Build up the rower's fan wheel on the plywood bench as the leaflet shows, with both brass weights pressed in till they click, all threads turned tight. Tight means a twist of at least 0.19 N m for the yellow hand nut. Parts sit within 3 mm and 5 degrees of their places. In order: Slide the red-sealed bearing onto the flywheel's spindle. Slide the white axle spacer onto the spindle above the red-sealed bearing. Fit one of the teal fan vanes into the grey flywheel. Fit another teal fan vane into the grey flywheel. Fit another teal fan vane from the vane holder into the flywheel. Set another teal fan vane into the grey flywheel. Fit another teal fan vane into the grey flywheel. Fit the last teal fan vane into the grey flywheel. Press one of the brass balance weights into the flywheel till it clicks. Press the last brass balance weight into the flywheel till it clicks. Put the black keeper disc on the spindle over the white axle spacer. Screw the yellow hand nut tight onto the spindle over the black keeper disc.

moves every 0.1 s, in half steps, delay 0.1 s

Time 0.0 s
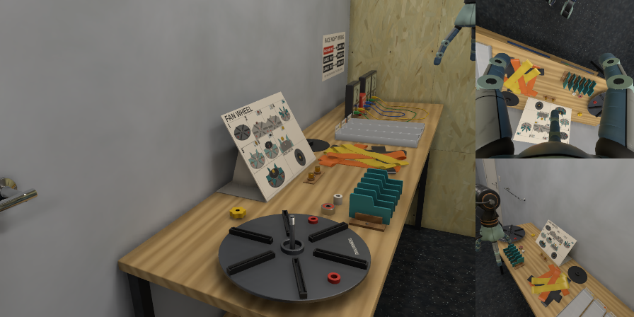C520 R663537529501600500436500423142t500418647i571541647m429541647e745474500

hold
B501501501
B503504502
B505508504
B508512507
B511516509
B514519511
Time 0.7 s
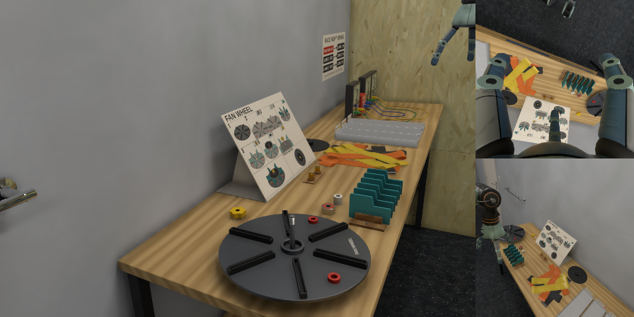C520 R659537527501600500437500423142t500418647i571541647m429541647e742474499

B516523512
B518526514
B520529516
B521531518
B523533519
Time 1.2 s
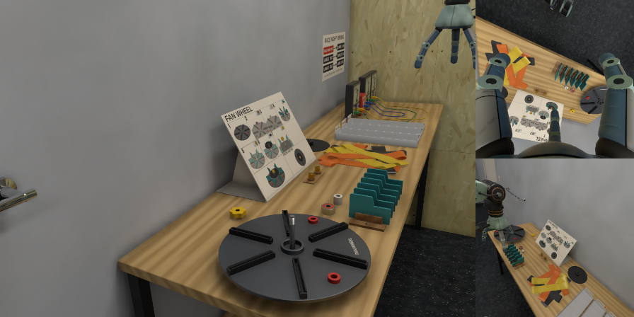C520 R643537518501600500441500420142t500418647i571541647m429541647e726474494

B524535519
B525537520
B526538521
B526538521
B526538521
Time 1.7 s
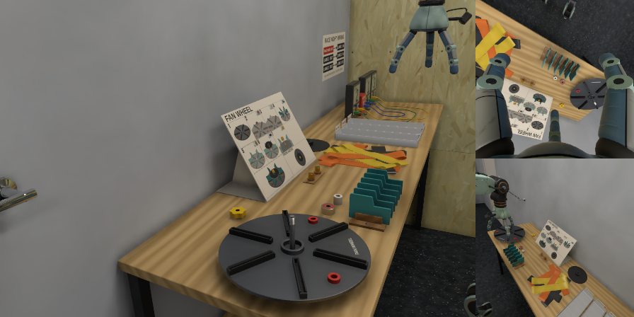C520 R618537503501600500447500415142t500418647i571541647m429541647e704474486

B526538522
B526537521
B525537521
B524535519
B523533518
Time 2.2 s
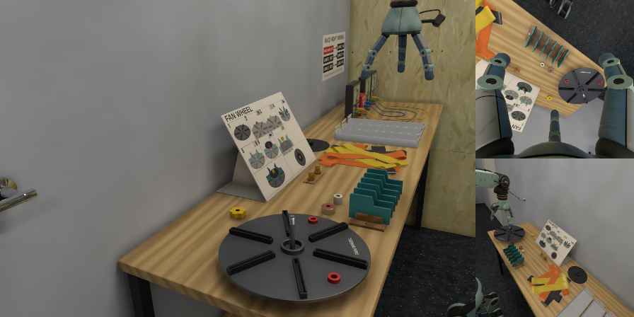C520 R594537486501600500454500411142t500418647i571541647m429541647e681474475

B521531517
B519529516
B518526514
B516522513
B513518511
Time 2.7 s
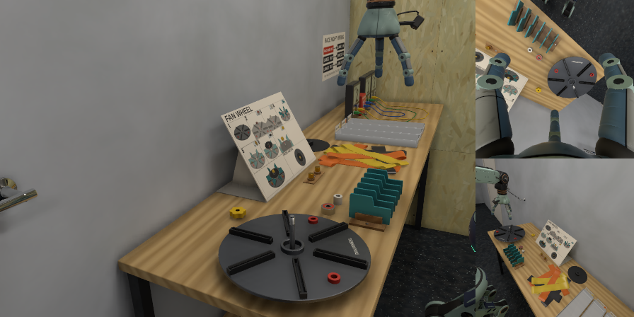C520 R576537470501600500460500408142t500418647i571541647m429541647e663474466

B510514508
B508511506
B505508504
hold
hold
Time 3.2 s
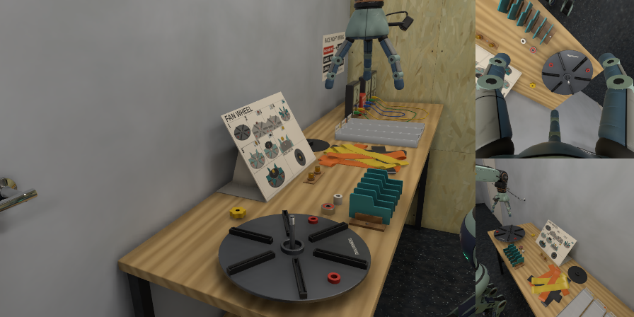C520 R568537463501600500463500407142t500418647i571541647m429541647e655474461

hold
hold
hold
hold
hold
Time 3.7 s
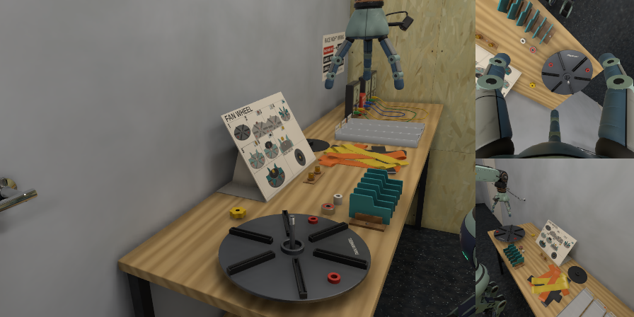C520 R568537463501600500462500407142t500418647i571541647m429541647e655474461

R501506504500502500500t500502500i498499500m502499500
R497516507500504500500t500512500i490494500m510494500
R494526511500508500500i490494500m510494500
R493534516500512500500t500510500i491495500m509495500
R492540520500516500500t500507499i491495499m509495499
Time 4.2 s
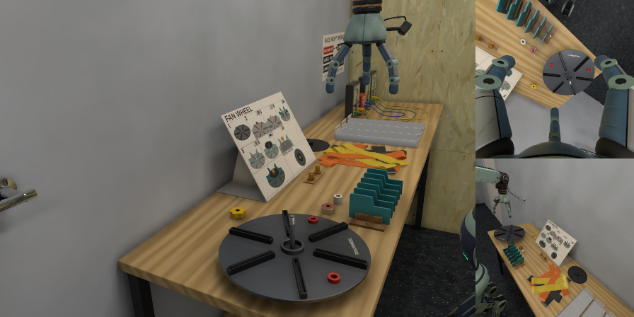C520 R567540465501600500459500409129t500428647i563536647m437536647e654474461

R493548524500518500500t500506500i491495500m509495500
R493554526500520502500t500505500i491495500m509495500
R493560526500518502500t500506500i490494500m510494500
R491564524500518500500t500507500i490494500m510494500
R491566524500518500500t500508500i490494500m510494500
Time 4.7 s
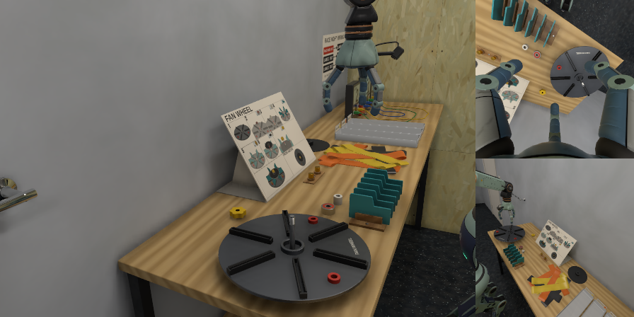C520 R566554471501600499445500417103t500437647i550529647m450529647e650474461

R491570524500518502500t500508500i490494500m510494500
R491572524502520502500t500508500i490494500m510494500
R491574524502520500500t500508500i489494500m511494500
R491574524500518500500t500508500i495498500m505498500
R491576526500518502500t500511500i495497500m505497500
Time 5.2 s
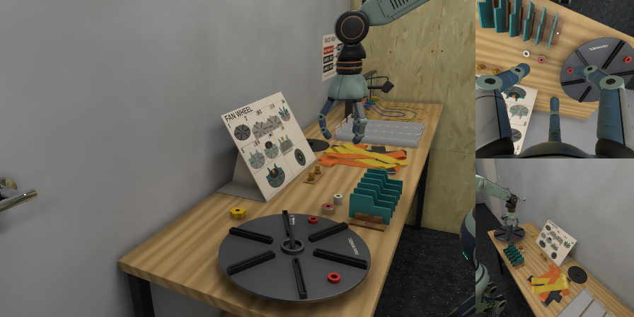C520 R563574478501600500430500428072t500449647i535520647m465520647e641476462

R493576526500518502500t500512500i497498500m503498500
R493574524500518500500t500505500i498499500m502499500
R491574524500518500500t500506499i489494497m511494497
R491572524502518502500t500504500i499500500m501500500
R491572526502518502500t500507499i493496498m507496498
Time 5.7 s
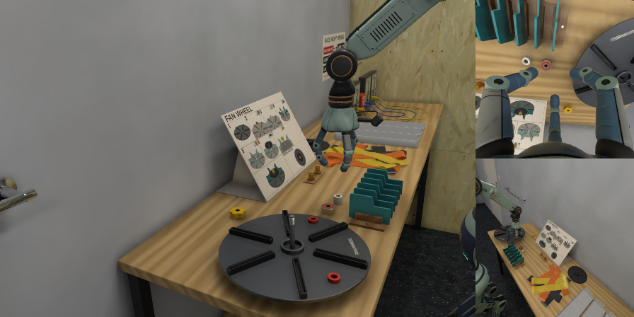C520 R561595485501600499419500441055t500461647i529517647m471517647e628480467

R491566524500518502500t500502500i504502501m496502501
R491562524500518502500
R492558522500516502500
R494554520500514500500
R495546513500510500500
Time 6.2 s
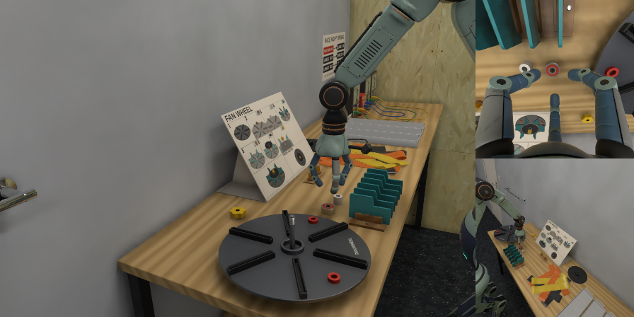C520 R559614492500600500410500456051t500466646i529517646m471517646e615487472

R497540507500506502500
R499532504
R500522502
R500510500
R500504498
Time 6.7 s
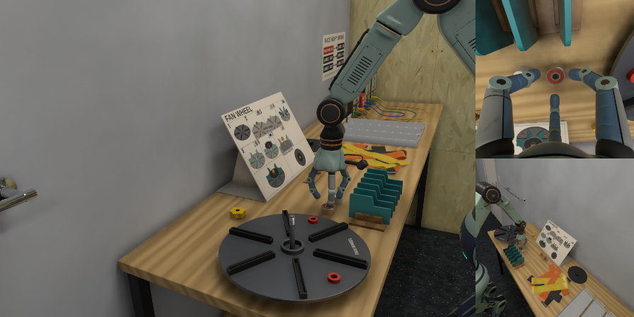C520 R558624494500600500408499461052t500466646i529517647m471517647e609492476

hold
R500502500
hold
hold
hold
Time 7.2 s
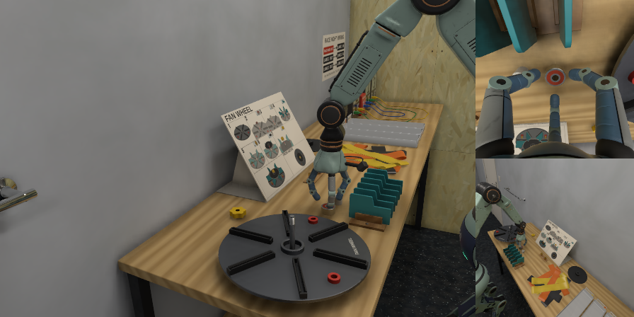C520 R558624494499600500408499461052t500466646i529517647m471517647e608492476

R500510500502502498500t500502500i497498500m503498500
R498520498t500507498i490494497m510494497
R496524499t500504500i496498500m504498500
R498524500t500504500i497498500m503498500
R500516500t500502501i498499501m502499501
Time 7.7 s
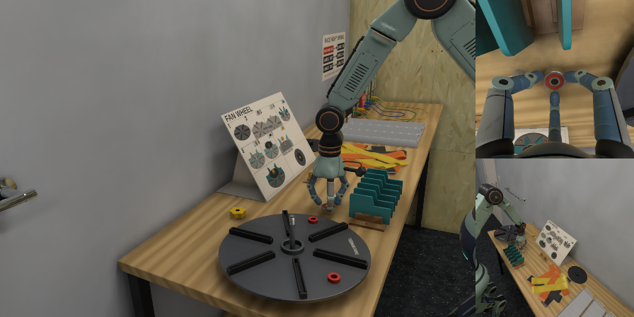C520 R558629494501600500408501461040t500471646i523514645m477514645e606494476

Rt500503501i497498501
Rt500504501m503498501
Rt500504500i501501500m504498500
Rt500506498i491495497m508495497
Rt500515493i479488489m520489489
R500498500t500518492i476486487m522487487
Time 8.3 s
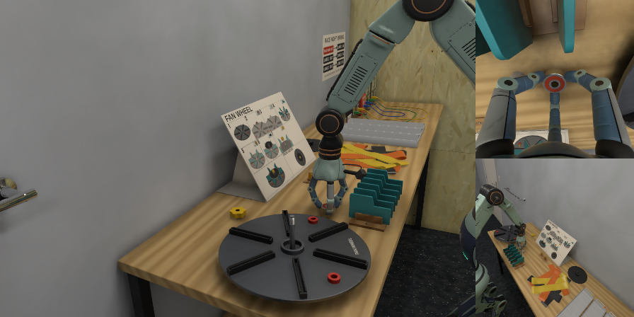C520 R558630494500600500408501461036t500474647i523513647m479513647e604495477

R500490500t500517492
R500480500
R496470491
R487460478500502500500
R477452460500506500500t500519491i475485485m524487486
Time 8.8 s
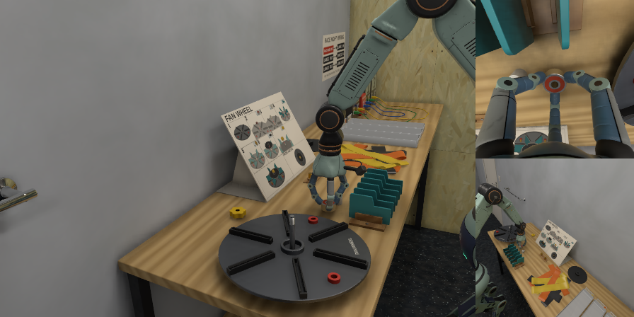C520 R557626493500600500408500461033t500475646i521512646m480512646e607493475

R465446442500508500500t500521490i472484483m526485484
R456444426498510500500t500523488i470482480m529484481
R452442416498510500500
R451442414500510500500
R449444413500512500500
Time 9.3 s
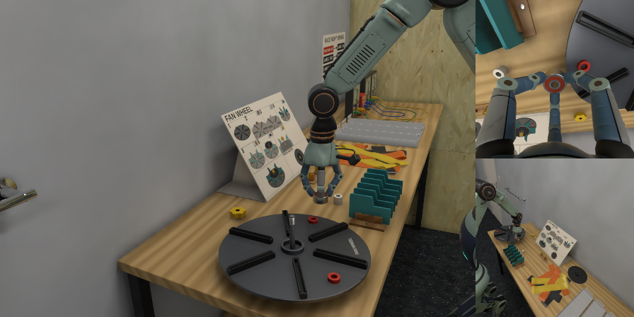C520 R547611476500600500405500469032t500476646i521513646m480512646e610489467

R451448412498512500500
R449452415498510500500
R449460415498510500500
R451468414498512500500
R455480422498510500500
